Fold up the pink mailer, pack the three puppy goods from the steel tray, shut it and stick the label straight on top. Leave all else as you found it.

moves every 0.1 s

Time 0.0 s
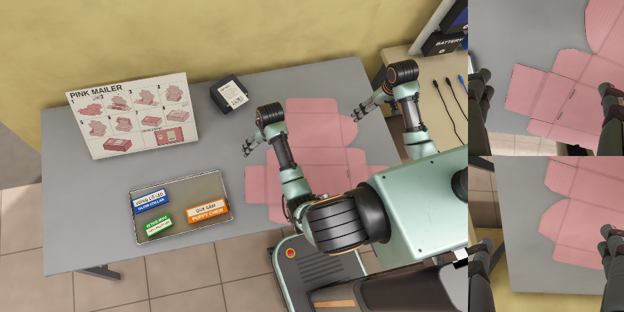C567 R628793416500600500405500470126t500425646i512574647m488574647e650759343 L531811389500600500595500530126t500575645i512426647m488426647e554759313

R500499499t500501500i500499500m500499500 L500499499t500499500i500501500m500501500
R498498500501505502500t500505500i500495500m500495500 L501497501501504498500t500495500i500505500m500505500
R495496502501512505500 L503494505502509495500i500505500m500505500
R493495503501516508500t500504500i500496500m500496500 L504491509503513493500t500495500i500505500m500505500
R492494504501517509500t500503501i500498501m500498501 L504490509504515493500t500497501i500502501m500502501
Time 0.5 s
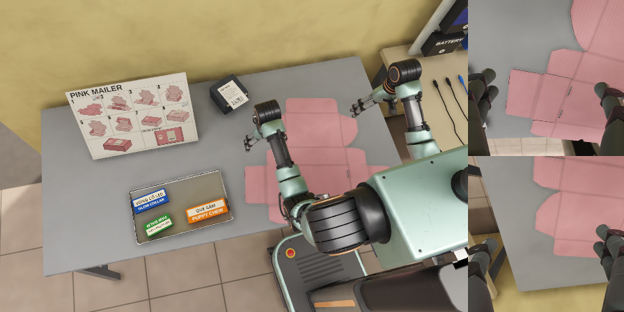C567 R626791417492600502401493486121t500431646i512568647m488568647e651759344 L532809392507600502598492517120t500569646i512432647m488432647e552759315

R492493504501518509500t500510503i500493502m500493502 L504489509505516493500t500490503i500507502m500507502
R492492503500518509500t500501500i500499500m500499500 L504488508505515493500t500498501i500502501m500502501
R491492502499518509500t500506501i500495501m500495501 L504488508505515493500t500494501i500506501m500506501
R491492502498517510500t500495498i500504498m500504498 L503487508505515493500t500491501i500509501m500509501
R491491501497517510500t500502500i500499500m500499500 L503487508505515493500t500501499i500498499m500498499
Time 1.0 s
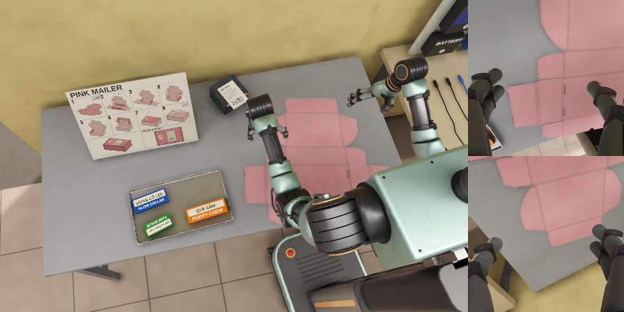C567 R621788419477597505405477518114t500434647i512565648m488565648e655760345 L534803397521598507597480488102t500559648i512440649m488440649e546758317

R492491501497517510500t500496499i500503499m500503499 L503486508506515493500t500507498i500494498m500494498
R492490501496516509500t500497499 L503486507506514494500
R492490500496516509500t500497499i500502499m500502499 L503485506507515494500
R492489500495516510500 L503485506507515494500t500502499
R492489499494516510500 L503484506507515494500
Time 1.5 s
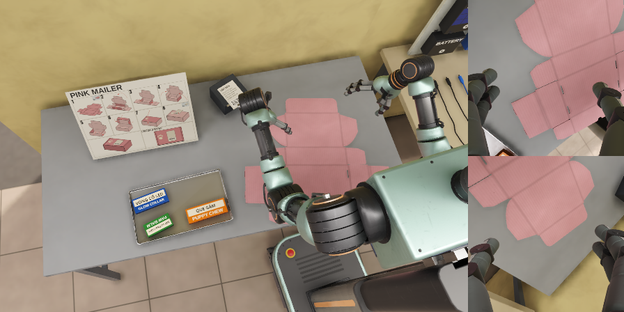C567 R616783420463593507420464548119t500432646i512567647m488567647e659760346 L536796401534593511587473460118t500568646i512433647m488433647e541756320

R492488499493516510500 L503483505508515494500
R492488498493515510500 L503483505508515494500
R492487498492515510500 L502482505509515494500
R492486497492515509500 L502482505509515494500
R493486497491514509500 L502481504509514495500
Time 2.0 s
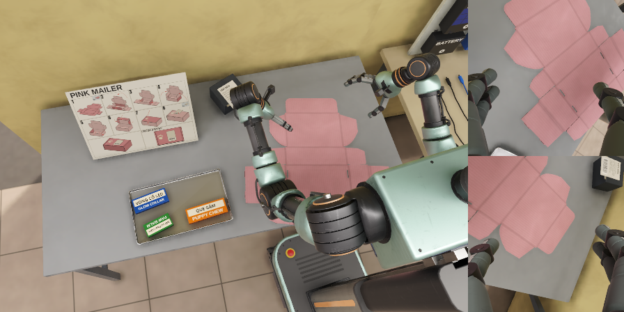C567 R611776419449586506443461572119t500432646i512567647m488567647e663760347 L537787405547587513570473434118t500568645i512433647m488433647e535754322

R493486496490514510500 L501480504509514495500
R493486496490514510500 L502481503509514495500
R493485495489514509500 L502480503510514495500
R494485495488513509500 L501480502511514495500
R494485495488512509500 L500479501511514495500
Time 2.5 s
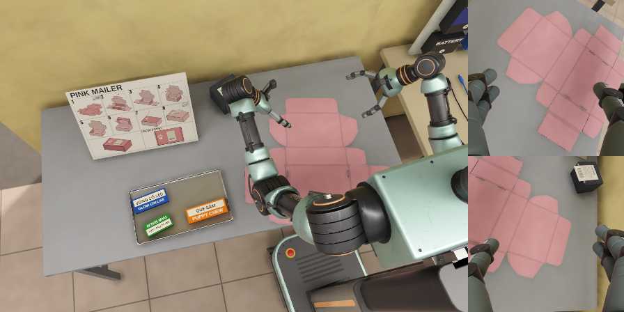C567 R607769417437578504469470590119t500432646i512567647m488567647e667760348 L538777407558580515548481414118t500568645i512433647m488433647e530751325

R494484494487512509500 L500478501511514495500
R494484493487511509500 L501478501511514495500
R494484493486511509500 L501478500512514495500
R495484493486511508500 L500477500512513495500
R497487494489508506500 L499477499512513495500
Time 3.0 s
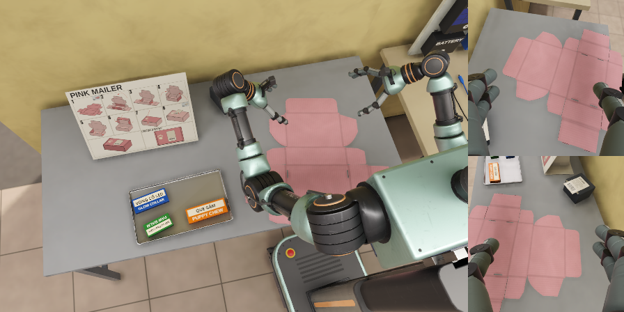C567 R604760414427568500492490599119t500432646i512567647m488567647e671759349 L538765407568571515524498403118t500568645i512433647m488433647e524748327

R499493496 L500477499512513495500
R500498498 L500483499509510496500
R500499499500500500500 L500491499505505498500
hold
hold
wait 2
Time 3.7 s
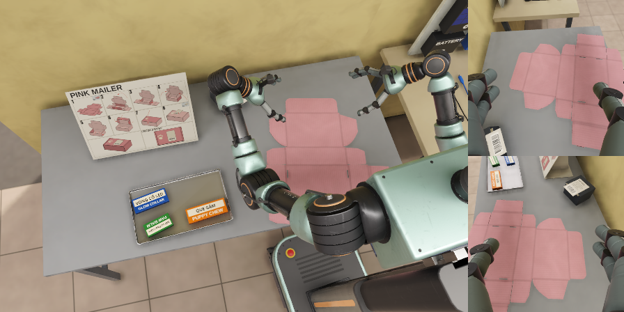C567 R603760414426567500493493599119t500432646i512567647m488567647e672759349 L538760407573567515513507401118t500568645i512433647m488433647e521746328

hold
R501499498 L501499498
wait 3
R501501499 L501501499
R501507499e500507501 L500506499e500507502
R501515499e500516502 L500514498e500516502
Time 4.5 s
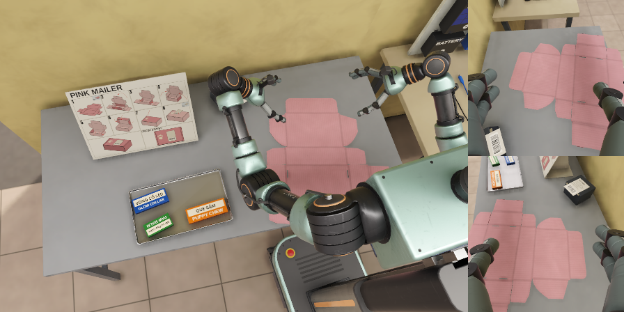C567 R603761414426567500493493599119t500432646i512567647m488567647e672760349 L538761407573567515513507401118t500568645i512433647m488433647e522747328

R500521499e499522501 L500521499e500522501
R500526499e499523499 L501527499e501523501
R500525499e499522499 L501526499e502522501
R501522499e500521500 L501521498e501521501
R501521499e499521501 L501521498e500521501
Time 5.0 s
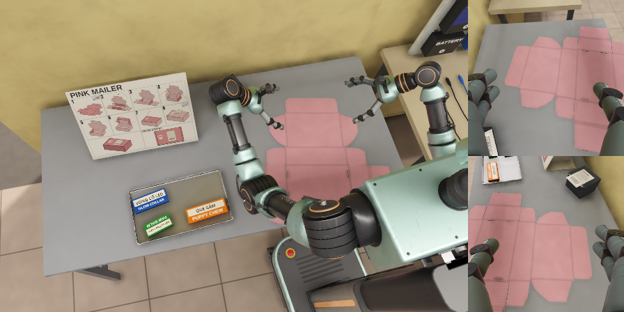C567 R603774414426567500493493600119t500432646i512567647m488567647e673772348 L538774407573567515513507401118t500568645i512433647m488433647e522759327

R501520499e499521502 L500520499e500520502
R500519499e499521502 L500520499e500520502
R500519499e499521502 L500519499e500521502
R500519499e499521502 L501519499e500521502
R500516499e499520503 L501516499e500520503
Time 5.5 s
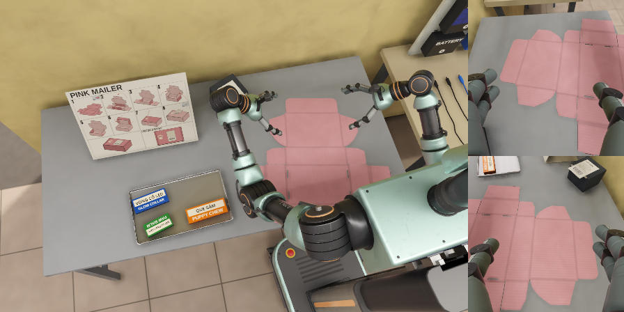C567 R603785414426567500493493599119t500432646i512567647m488567647e672783348 L538785407573567515513507401118t500568645i512433647m488433647e522770327

R501510499e499516504 L501510499e499515503
hold
L500499499
hold
hold
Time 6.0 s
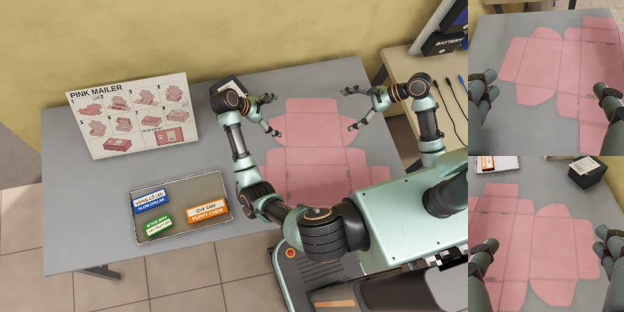C567 R603787414426567500493493599119t500432646i512567647m488567647e673787349 L538787407573567515513507401118t500568645i512433647m488433647e521774328

hold
B497501499
B488502497
B475505493
B461508490
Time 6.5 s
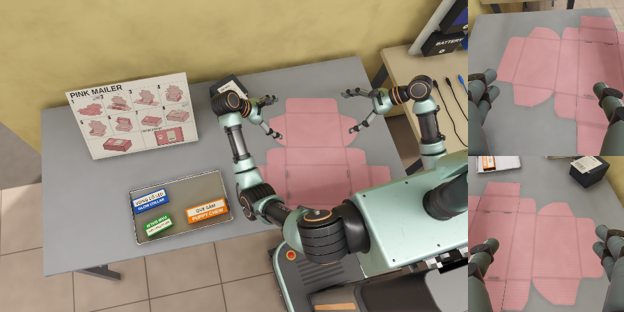C567 R605788410426567500494493600119t500432646i512567647m488567647e674787343 L540788404573567513512507401118t500568645i512433647m488433647e522774323

B450511487
B441513485
B440514484
R499500501 B440514484
B445512485
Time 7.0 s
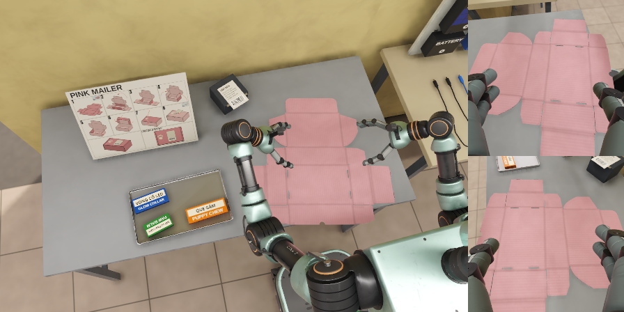C567 R614787379426567505499492600119t500432646i512567647m488567647e679787311 L548787376574567510507508401118t500568645i512433647m488433647e526774299

B453510487
B465508490
B479505494
hold
hold
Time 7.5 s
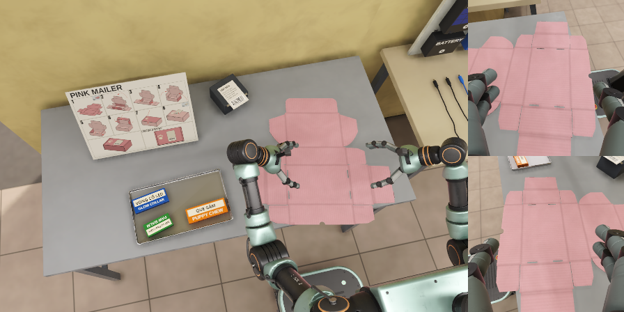C567 R618787362426567507503492600119t500432646i512567647m488567647e680787292 L552787361574567508504508400118t500568645i512433647m488433647e528774285

hold
hold
hold
hold
hold
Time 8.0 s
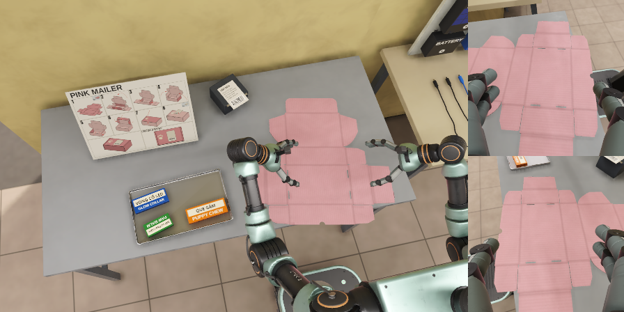C567 R618787363426567507502493600119t500432646i512567647m488567647e681787292 L552787363574567508504507400118t500568645i512433647m488433647e528774285

hold
hold
hold
R497522499500500499500 L504522499500500501500
R493545498500500498500 L508544498500500502500
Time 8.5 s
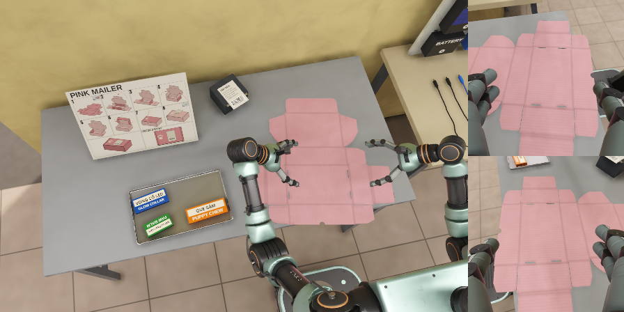C567 R617790364426567507502493600119t500432646i512567647m488567647e679787291 L553790363574567508504507400118t500568645i512433647m488433647e529775285

R491556498500500498500 L510556498500500502500
R492552499500500498500 L509553500500500503500
R493549499500501498500 L508549500
R494547499500501498500 L507547500500500503500
R494546499500500497500 L507546499500500503500
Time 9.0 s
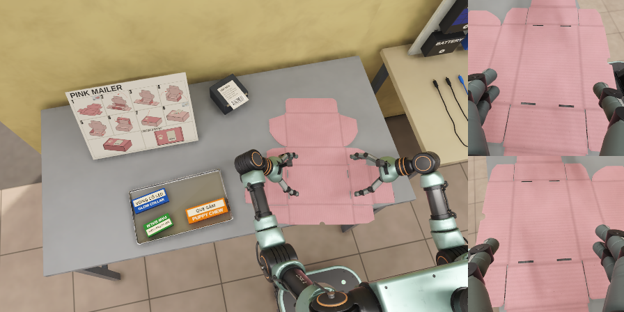C567 R613818363429570506502494600119t500432646i512567647m488567647e672790283 L557818363571570507503507400118t500568645i512433647m488433647e536779282

R495541499 L506541499500500503500
R497535499 L504535499
R499531499500501499500 L502531499
R500524500 L501524500
R500520499 L501520499
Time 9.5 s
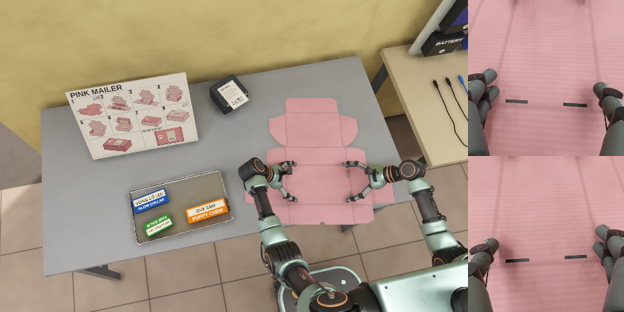C567 R611837363430572506502494600119t500432646i512567647m488567647e669790282 L559837363570571507503507400118t500568645i512433647m488433647e539779284

R500512499 L500511499
L500503498
R501502496501499499500 L501502493501498501500
R502502492501497499500 L502502486501497501500
R504502488501495499500 L504502480500496501500
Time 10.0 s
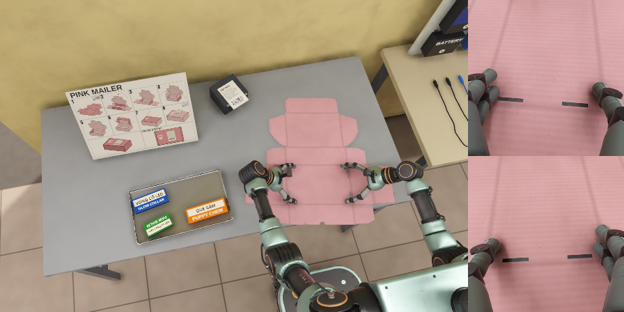C567 R611839363430571505501494600118t500433646i512567647m488567647e669790282 L559840361569572508505506400117t500567646i512433647m488433647e540780282

R506502485501495499500 L505501476501495500500
R505501485501495500500t500498499 L505501474501495500500
R505501484501494500500 L505501472500494500500t500503500
R505501484501493500500 L506501472500494500500
R505500483500493499500 L506501471501494500500
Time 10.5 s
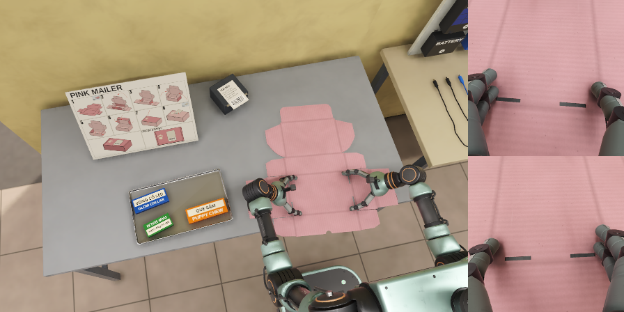C567 R614840355430571498491493599119t500432645i512567647m488568646e671790279 L561840349568572515515506401117t500567646i512433647m488432646e541787264

R504500484500494499500 L506500471501494499500t500504499
R504500484501494500500t500498500 L506500472500494499500
R504500485501494500500m500499501 L506501473500495500500t500504498
R504501487500495500500t500499500 L505500476500495500500
R503501489500496500500 L504501479500496500500
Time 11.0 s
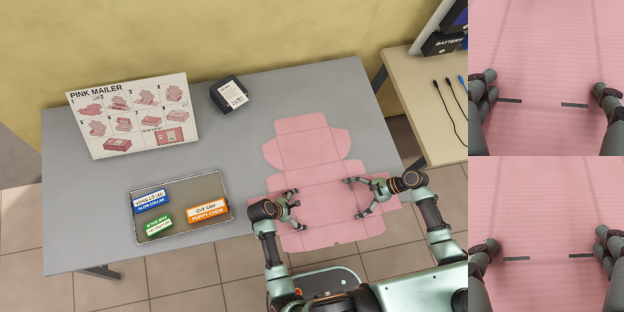C567 R615840348431572491481494598120t500431645i512567647m488568647e672791276 L564840336566572522525507403119t500568645i512433647m488432646e543790247

R503501490500496500500m500499500 L504501482500497500500t500503499
R502501493 L502500489500498500500
hold
hold
Rt500500501m500498500
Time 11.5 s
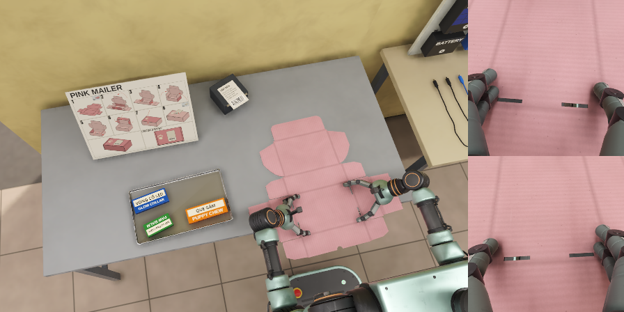C567 R616840345431572489477494597120t500431645i512567647m488568646e673791274 L565840332566572524528507404119t500569645i512433647m488432646e543790241

R500497499t500500501 L500499498t500501500i500504500m500505500
R500479499t500501500 L500491498t500499500i500512500m500513500
R501460500500501501500i500499500m500498500 L500483497i500512500
R503462504495505502500t500505501i500495501m500495501 L500486494503500495500i500512500m500512500
R505478508490509504500t500510502i500491502m500492502 L499497490507500490500i500512500m500513500
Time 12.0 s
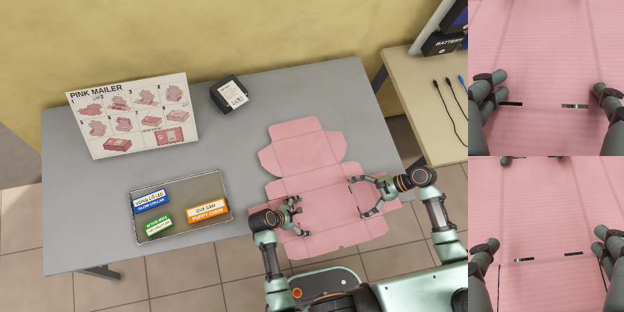C567 R616828346430570489482498598114t500434646i512565647m488564647e674791275 L565836330568568526528508404104t500568645i512447647m488447646e542789239

R506487512487512505500t500517503i500486503m500487503 L499502488508499487500i500512500m500513500
R507490513487513505500t500499499i500499500m500499500 L499503487508499487500i500512500m500513500
R508490514487512505500t500496499i500502499m500501499 L499502488508499488500t500492501i500502500m500502500
R509490516487512506500t500501499i500498499m500497499 L499503488507499488500t500480503i500508500m500508500
R510490517487513506500t500499499i500503499m500502499 L499502492505499492500t500464499i500520497m500520497
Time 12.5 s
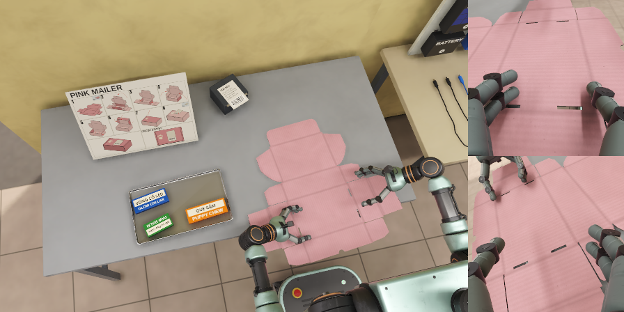C567 R620822354421560490503521598100t500441647i512558648m488557647e683789282 L564837325581548535533514406078t500556647i512460647m488460646e535787230

R510491517488513505500t500507500i500495500m500496500 L500500497t500464497i500524496m500524496
R510491518488512505500t500499498i500500499m500501499 Lt500501498i500499500m500498500
R510492518487512505500t500504500i500498500m500498500 Lt500506499m500489502
R510492519487513505500t500500499i500500499m500500499 Lt500502500i500491502m500491502
R511492519488513505500t500503500i500498500m500497500 Lt500497500i500494501m500494501
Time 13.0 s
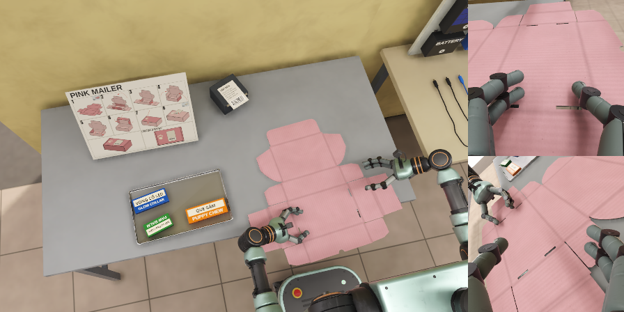C567 R625818364414551496522544587096t500443646i512557647m488556647e689787288 L564837325581546536533514407056t500539645i512465646m488465646e535787230

R511492520488513505500t500510500i500492500m500492500
R510493521487512505500t500501500i500501500m500499500
R510493521487512505500t500504500i500496500m500496500
R510493521488512505500t500498500m500499500
R510494521487513505500t500501500i500498500m500497500
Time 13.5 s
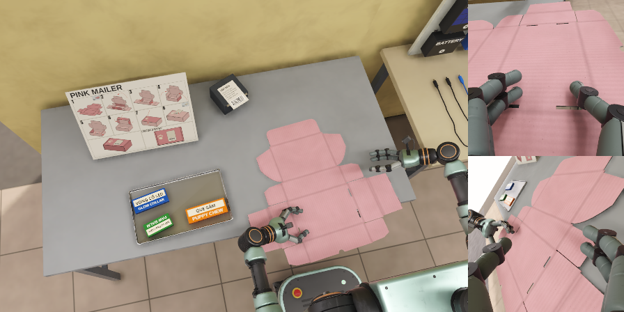C567 R631814376410543504534565568087t500448646i512552647m488551647e694784294 L564837325581546536533514407059t500538646i512463647m488463647e535787230

R509494521487513505500t500509500i500492500m500491500
R508494520488513505500t500501500i500499500m500499500
R508494521488512505500t500507500i500494500m500494500
R507494521487512505500t500498500i500499500m500501500
R506495520488513505500t500501500i500497500m500496500
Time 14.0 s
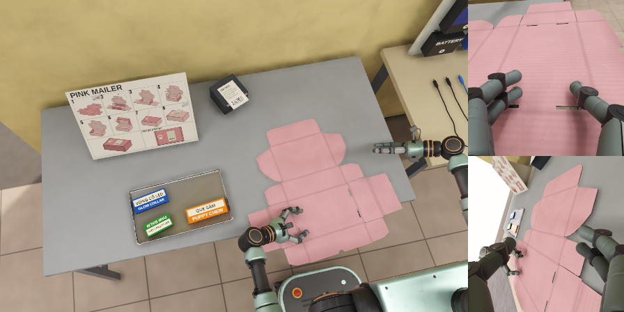C567 R635811388408537515540581542077t500453646i512547647m488546647e695782299 L564837325581546536533514407059t500538646i512463647m488463647e535787230

R505495519488513505500t500509499i500491499m500490499
R503496518488512504500t500500499i500500499m500499500
R499498518489511504500t500505500i500496500m500496500
R493504517490510504500t500497500i500502500m500504500 L500500499
R481518514494506502500 L500506499
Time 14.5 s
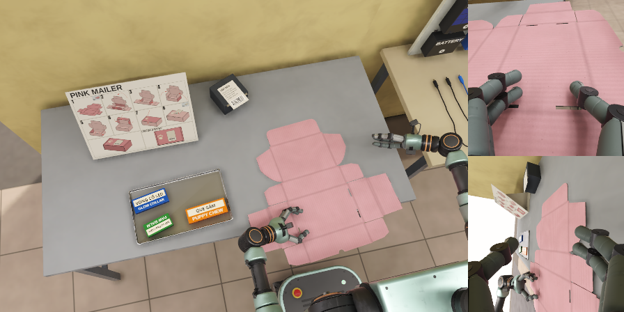C567 R634812398410534526539591517069t500456646i512543647m488542647e693781303 L565837325581546536533515407059t500538646i512463647m488463647e535787230

R470529511 L500511499
R476522505 L500509500
L500503500501500500500
R500500499 L501502497507500502500
L501502496515500504500
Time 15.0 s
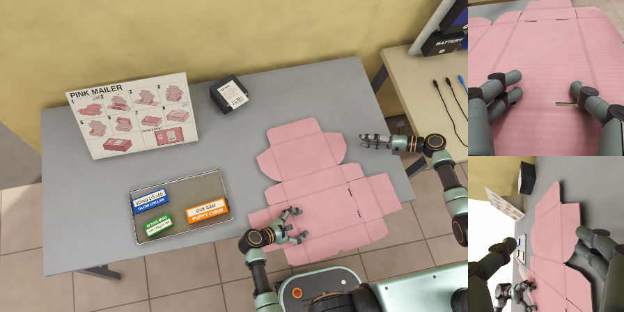C567 R626820400410534527539591516072t500455646i512544646m488544646e684781307 L565840325581545539533521408059t500539646i512463647m488463647e536787230

L501503496519500505500m500499500
R497500500 L500503496518500505500m500499500
R482507506 L500503498511500503500
R466514511 L500502499
R460512510502499501500
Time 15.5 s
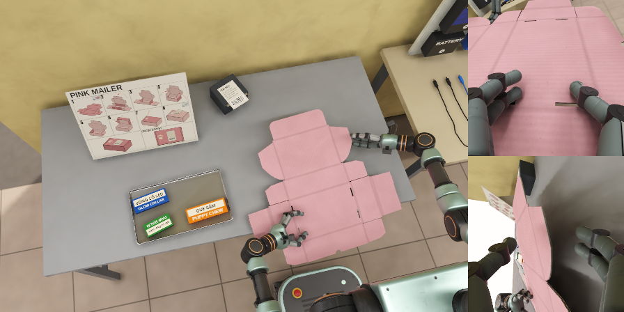C567 R617823403410534526539591517072t500455646i512544646m488544646e678779311 L565840324579540547531540414059t500538646i512463647m488462646e537786225

R467505502504497502500
R477495492508493504500
R484487484512489505500t500501500i500499500m500499500
R487485481514487506500t500504500i500497500m500497500
R489486482513488506500t500501500i500499500m500499500 Lt500500499
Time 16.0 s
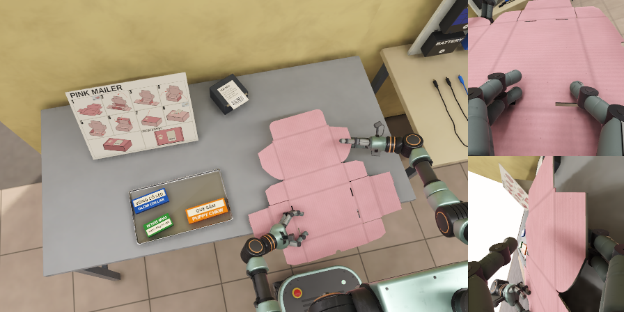C567 R606819397404522516527588539069t500457646i512542646m488543646e671778314 L565840324579539547531540414059t500538646i512463647m488462646e537786225

R494491490508492504500
R498496496 Lm500499501
hold
hold
L499501501492500499500
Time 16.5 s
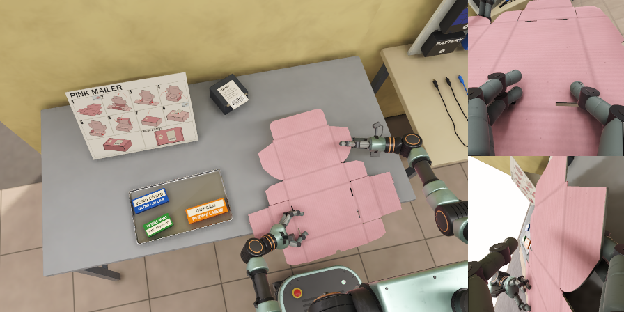C567 R605818395403519513523587544070t500456646i512543646m488543646e671777315 L565840324579540547531540414059t500538645i512463647m488462647e537786225

R500499499501499500500m500499500 L499501503484500497500t500500501
R500495496506495500500t500504500i500496500m500496500 L499503504480500496500
R501490493512491501500t500510499i500491500m500492500 L499506503480500496500m500498500
R502488491515489501500t500519497i500484499m500485499 L500508501486500498500
R502488490515489500500t500519496i500483498m500484498
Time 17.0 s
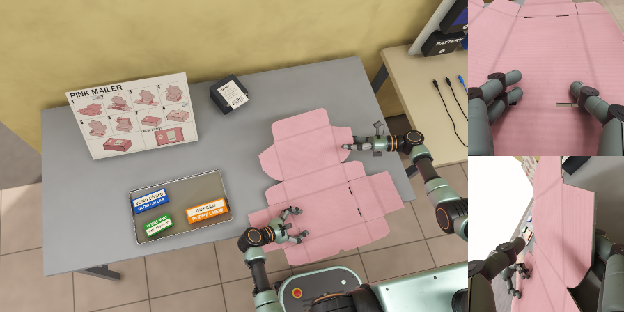C567 R605814392402517503516578561050t500469644i512536646m488535646e671776317 L565839325582545536533515407059t500539646i512463647m488463646e535787232

R503487489515489500500t500512497i500488498m500488498 Lm500497501
R503487488515489500500t500493502i500500501m500500501
R504488488516489499500
R505488487516489498500t500493503i500501502m500502501 Lm500497502
R506489486516490498500m500499500
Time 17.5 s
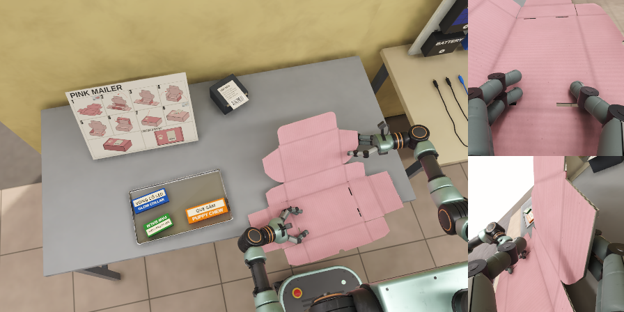C567 R608809386403521489503558582050t500467645i512535647m488534647e673776316 L565840325582545536533515407059t500539646i512463647m488463646e535787232

R505489486516490499500t500503501i500499500m500499500
R505489486516490499500t500505499i500495499m500495499 Lm500496502
R505490485516490499500t500511497i500490498m500490498
R506492482516490498500t500516495i500485497m500485497
R506495479516491498500t500511496i500488497m500488497
